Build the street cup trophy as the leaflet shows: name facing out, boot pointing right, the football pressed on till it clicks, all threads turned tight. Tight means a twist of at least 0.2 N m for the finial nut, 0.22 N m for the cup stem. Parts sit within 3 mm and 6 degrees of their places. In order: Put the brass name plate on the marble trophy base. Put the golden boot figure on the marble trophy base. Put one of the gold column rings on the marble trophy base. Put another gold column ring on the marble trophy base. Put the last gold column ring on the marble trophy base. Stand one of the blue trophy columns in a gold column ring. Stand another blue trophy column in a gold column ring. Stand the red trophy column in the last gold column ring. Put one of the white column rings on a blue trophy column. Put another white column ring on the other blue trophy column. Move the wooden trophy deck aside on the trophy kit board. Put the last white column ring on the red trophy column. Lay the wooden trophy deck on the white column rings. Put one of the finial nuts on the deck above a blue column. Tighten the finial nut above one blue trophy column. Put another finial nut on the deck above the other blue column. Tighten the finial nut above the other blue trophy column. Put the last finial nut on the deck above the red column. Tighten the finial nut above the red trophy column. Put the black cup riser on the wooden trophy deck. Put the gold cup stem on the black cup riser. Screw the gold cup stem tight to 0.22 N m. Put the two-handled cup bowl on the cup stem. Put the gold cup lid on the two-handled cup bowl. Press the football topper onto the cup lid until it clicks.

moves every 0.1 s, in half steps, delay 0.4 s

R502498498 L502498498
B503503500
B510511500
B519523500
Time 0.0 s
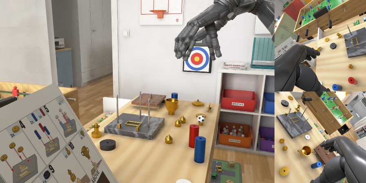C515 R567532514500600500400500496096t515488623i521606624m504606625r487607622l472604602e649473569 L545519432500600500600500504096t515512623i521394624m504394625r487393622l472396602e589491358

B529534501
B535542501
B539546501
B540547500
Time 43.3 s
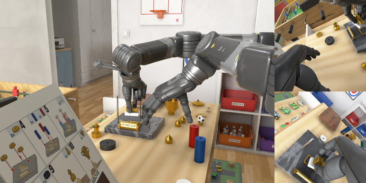C515 R495574468499600500527500596008t514536623i524558625m505560624r490543556l478542551e550517492 L522562414502599514599500487096t515512623i521394624m504394625r487393622l472396602e555516324

hold
hold
R502498500
R503500503496500501500
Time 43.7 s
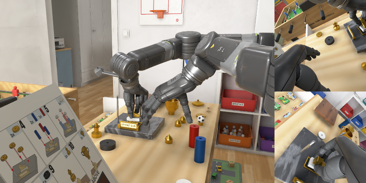C515 R496580471500600499534501594008t515536623i523558625m506559623r490543556l478542551e550517492 L522562414502599514599500487096t515512623i521394624m504394625r487393622l472396602e555516324

R505504507485500501500e508490520
R504508511478500499500
R504508511476498499500
R502508509480498498500
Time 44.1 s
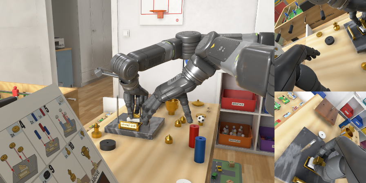C515 R496580471500600498534502594008t515536623i523558625m506559623r490543556l478542551e550517492 L522562414502599514599500487096t515512623i521394624m504394625r487393622l472396602e555516324

R498502508
R498500508
R498500508
R503500505505502503500
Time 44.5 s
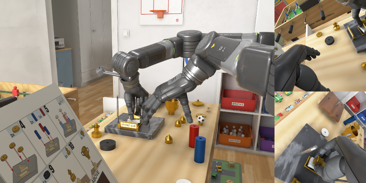C515 R497582472501598483533516593008t515535623i523558625m506559623r490543556l478542551e553517498 L522562414502599514599500487096t515512623i521394624m504394625r487393622l472396602e555516324

R506502501514502511500e498494498
R506504499522502511500
R505504497526502504500t504528487m499489494
R503504497526502495500
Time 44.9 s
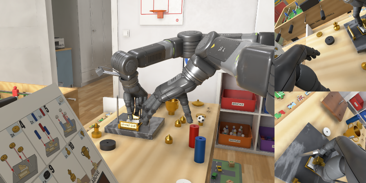C515 R496582472501598482533516593008t515535623i523558625m506558623r490543556l478542551e553517498 L522562413502599514599500487096t515512623i521394624m504394625r487393622l472396602e555516324

R502504498520500494500e484498462
R502504498513500497500
hold
hold
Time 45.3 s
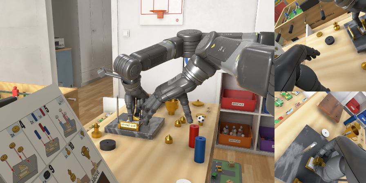C515 R496583472497600496534505594008t515535624i523558625m505558623r490543556l478542551e551516494 L522562413502599514599500487096t515512623i521394624m504394625r487393622l472396602e555516324

hold
hold
Rt501515495i499491497m500494497
Rt500499500i500499500m500499500
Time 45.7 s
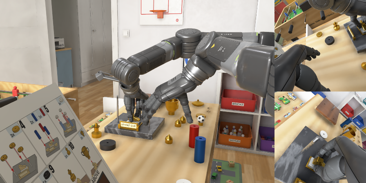C515 R496583471499600501534499594008t515535623i523558625m505558623r490543556l478542551e550515491 L522562414502599514599500487096t515512623i521394624m504394625r487393622l472396602e554517324

Ri500501500m500501500
Rt500499500i500502500m500502500
Rt500500499i500504500m500503500
Rt500499499i500504500m500503500
Rt500494500i500509500m500507501r500498504l501498502
Rt501493501l500499503
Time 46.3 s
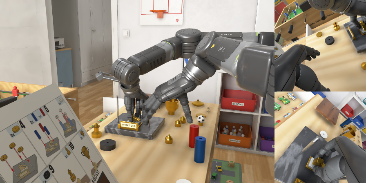C515 R496583472499600501534499594012t515531624i523558625m505559623r490543556l478542551e550516491 L522562414502599514599500487096t515512623i521394624m504394625r487393622l472396602e554517324

R502498500t501493501m501505501r500498507l501498506
Rm501503501l500499504
Rt500499500
R502496498t500502500r500500502l500500502
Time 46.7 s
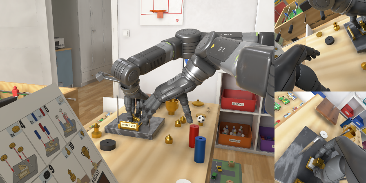C515 R497584472499600501534499594021t515528623i523565625m505564624r490542558l478541552e550516491 L522562414502599514599500487096t515512623i521394624m504394625r487393622l472396602e554517324

Rr500500502
hold
R502494498t499501500r500500502l500500501
hold
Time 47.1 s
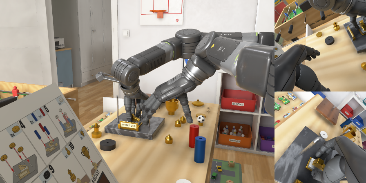C515 R497584472499600502534499594028t516525624i523568625m506568625r490541564l478540558e550516491 L522562414502599514599500487096t515512623i521394624m504394625r487393622l472396602e554517324

R502480498e499486496
R502460500l501500501e499466496
R502430498e500440492
R502408498l501499501e505418489
R502402498e507416485 L502496498
R502416498
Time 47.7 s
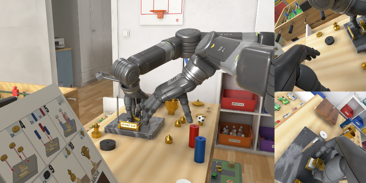C515 R497582472499600502534499594027t515525624i523568625m506568625r490541566l478540559e550513491 L522562414502599514599500487096t515512623i521394624m504394625r487393622l472396602e555516324

R502444498
hold
R502492500
hold
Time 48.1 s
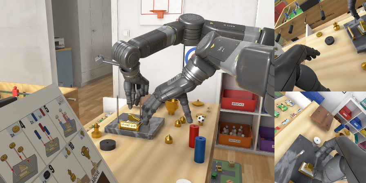C515 R497565472499600502534499594027t515525624i523568625m506568625r490541566l479539560e552498490 L522562414502599514599500487096t515512623i521394624m504394625r487393622l472396602e554516324

hold
hold
Rt500496501i500506502m500497498
Rt500485502i498518503m499484487
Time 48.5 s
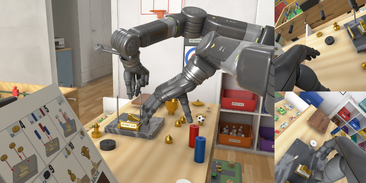C515 R497560472499600502534499594027t515525624i523568625m506568625r490541566l479539560e552497490 L522562414502599514599500487096t515512623i521394624m504394625r487393622l472396602e554517324

Rt500472501i494529501m499477469
Rt501468498i494530497m500481458
Rt501476497i494520496m501491465
Rt500487497m501498483
Rm500499494
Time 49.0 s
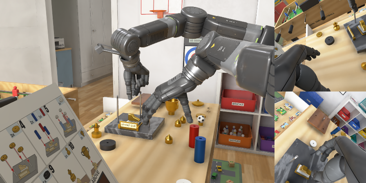C515 R497560472499600502534499594042t515512626i521586628m505552611r490541566l479539560e552497490 L522562414502599514599500487096t515512623i521394624m504394625r487393622l472396602e554516324

Rm500500497
hold
hold
hold
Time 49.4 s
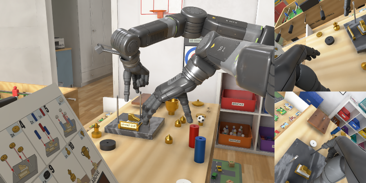C515 R497560472499600502534499594070t515488623i516604624m506543577r490541566l479539560e552497490 L522562414502599514599500487096t515512623i521394624m504394625r487393622l472396602e554516324

hold
R511496506500492500500t500507502i500498501
R519494516502482502500t500512502i500493501
R528494529501472504500t500515501i499488501
R535494534501466506500t500512497i500487497
R541496536501462506500t500509493i500490492
R543498536501460504500t500510486i499491484
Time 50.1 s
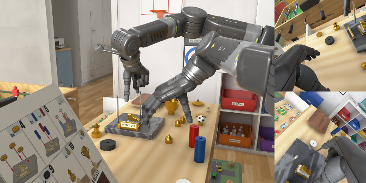C515 R498560473499600502531499595067t515490624i515603625m506543575r490541566l479539560e553496493 L522562414502599514599500487096t515512623i521394624m504394625r487393622l472396602e554516324

R546500535501460504500t501512490i498495493m500500499e549488566
R550500535499460504500t500514498i499489497m500500497r500500498l500501498
R545500530499460506500t501522494i503480492r500500497l500500497
R543502530499460506500t500499494i499503496m500500501r500499500l500500501
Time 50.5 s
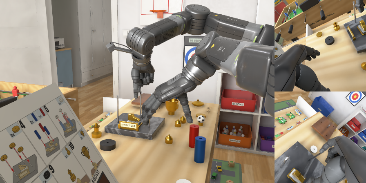C515 R503560479494600501508499600041t515507620i518582621m506543575r490541566l479539560e561493506 L522562414502599514599500487096t515512623i521394624m504394625r487393622l472396602e555517324

R541502527499460506500t500495498i499507501m500500501r500500501l500500501
R543502528499460506500t500489497i499511498m500500502r500500502
R545504526497460503500t500494498i500503496
R545502526497460505500t500497497e584546566
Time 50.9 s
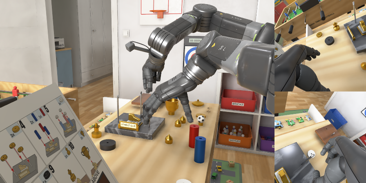C515 R512560486491600499481499598013t516527612i517566610m506543572r490541564l479539558e573493520 L523562414502599514599500487096t515512623i521394624m504394625r487393622l472396602e555516324

R546504524497460505500i500502499
R546504524497460505500
R547504521497460505500
R547506521495460503500
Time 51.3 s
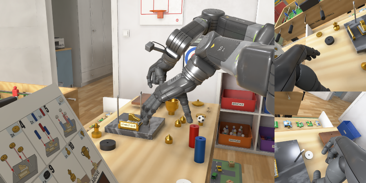C515 R521562492488599494452500588029t516516607i516577607m506543574r490540566l479539559e587498533 L522562414502599514599500487096t515512623i521394624m504394625r487393622l472396602e555516324

R549508521495460503500
R547508521495460503500
R548508517495460505500
R548510517495460503500
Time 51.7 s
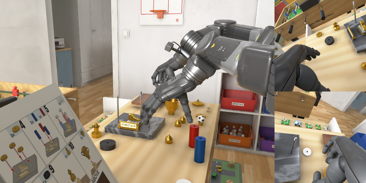C515 R528563496487598489433499574030t516516607i516579607m506543574r490540566l479539559e607509542 L522562414502599514599500487096t515512623i521394624m504394625r487393622l472396602e555516324

R550510515495460503500
R550512515495460503500
R551514511493460503500
R549514511494458501500
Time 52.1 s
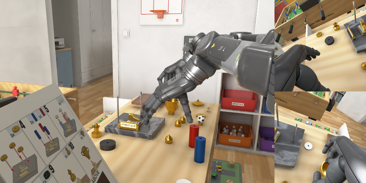C515 R537565499488598482415500553030t516516607i516579607m506543574r490540566l479539559e628523545 L522562414502599514599500487096t515512623i521394624m504394625r487393622l472396602e555516324

R549516511494458501500
R549518511494458501500
R552522507494460501500
R550524505496460501500e544518477
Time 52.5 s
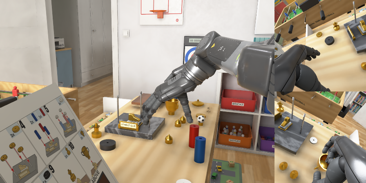C515 R548568502493597475403500526030t516516607i516579607m506543574r490540566l479539559e646532541 L522562414502599514599500487096t515512623i521394624m504394625r487393622l472396602e555517324

R550528505496460501500e538520478
R550534505494458499500e533522481
R549544502494462499500
R543554499496464499500
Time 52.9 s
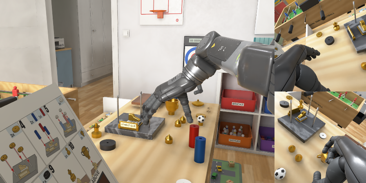C515 R558572504500595470400500499030t516516607i516579607m506543574r490540566l479539559e658535537 L522562414502599514599500487096t515512623i521394624m504394625r487393622l472396602e555517324

R531558499498474500500
R518554500498484498500
R510534500
R504514499
